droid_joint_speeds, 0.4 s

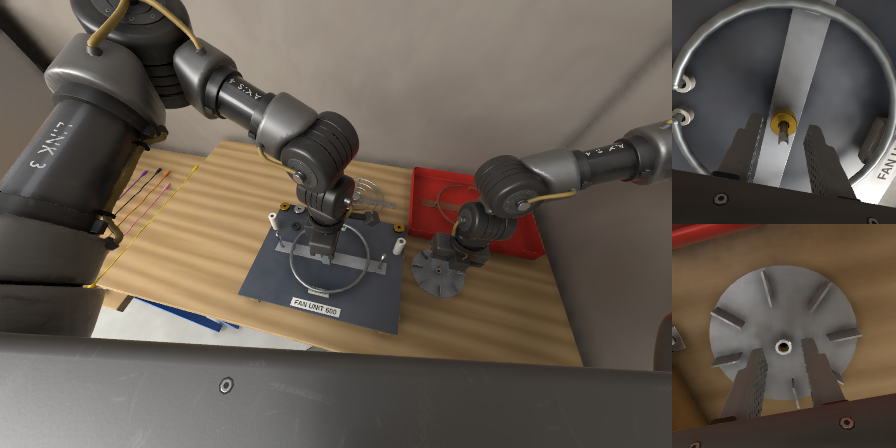R joints 101 37 -125 132 -63 -11 10, 381 -263 33, 0 0 -100, -18 -98 0, 32. L joints 107 2 -108 122 -66 5 109, 374 33 108, 0 0 -100, -98 18 0, 38. Torso joints 748. Base. Head 3 55. Camera 122 4 583, 57 3 -82, 5 -100 0

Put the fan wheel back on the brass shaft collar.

[-0.06, -0.03, -0.05, -0.06, 0.06, -0.06, -0.07, 0.92, 0.25, 0.29, 0.08, 0.01, -0.04, 0.30, -0.24, 0.63, 0.002, 0.000, 0.000, 0.000, 0.00, 0.00]
